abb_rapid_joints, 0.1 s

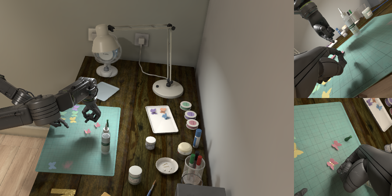R joints -31 120 21 94 108 -70 49, 473 -419 79, -39 25 -88, 74 -48 -47, 0, tips 17 37 68, 15 39 104, 5 36 62, -8 34 55, -19 33 50. L joints 78 -9 -90 91 34 -49 58, 406 -301 24, 15 -33 -93, -49 79 -36, 0, tips 28 -65 80, 24 -93 102, 4 -34 54, -8 -32 50, -18 -32 46. Torso joints 505. Camera -536 -1251 1114, 73 39 -56, 52 -85 9
T_ROB_R: MoveAbsJ [-31.0,119.9,21.3,93.9,107.8,-70.1,49.5], vmax, fine, tool0;
T_ROB_R: g_MoveTo 0.0;
T_ROB_R: Set_thumb [17.5,37.0,67.5];
T_ROB_R: Set_index [15.1,38.7,104.1];
T_ROB_R: Set_middle [5.1,36.4,62.4];
T_ROB_R: Set_ring [-8.4,33.6,55.3];
T_ROB_R: Set_little [-18.5,32.7,50.2];
T_ROB_L: MoveAbsJ [78.0,-8.7,-90.5,91.1,33.8,-49.4,58.5], vmax, fine, tool0;
T_ROB_L: g_MoveTo 0.0;
T_ROB_L: Set_thumb [27.5,-65.5,79.6];
T_ROB_L: Set_index [24.3,-92.7,102.0];
T_ROB_L: Set_middle [4.4,-34.2,53.6];
T_ROB_L: Set_ring [-8.2,-31.7,49.5];
T_ROB_L: Set_little [-18.4,-31.5,45.9];
Set_torso [504.8];

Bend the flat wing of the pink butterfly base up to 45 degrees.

Stop;
